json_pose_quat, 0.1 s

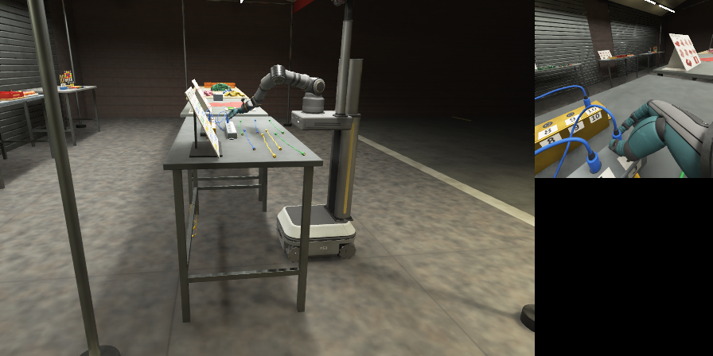R 578 -186 878, 67 36 -64, 47 -88 -1, 6, tips 15 27 104, 14 52 106, 6 38 53. Base. Camera 682 2098 1203, -15 -94 -31, -99 16 2
{"arm": {"position": [0.578, -0.186, 0.878], "rotation": [0.105, -0.880, -0.220, -0.408], "gripper": 0.006, "thumb": [0.015, 0.027, 0.104], "index": [0.014, 0.052, 0.106], "middle": [0.006, 0.038, 0.053]}, "base": [0.000, 0.000, 0.000]}

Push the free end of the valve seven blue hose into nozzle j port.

{"arm": {"position": [0.578, -0.184, 0.887], "rotation": [0.046, -0.886, -0.242, -0.394], "gripper": 0.007, "thumb": [0.015, 0.026, 0.104], "index": [0.013, 0.053, 0.105], "middle": [0.006, 0.038, 0.054]}}
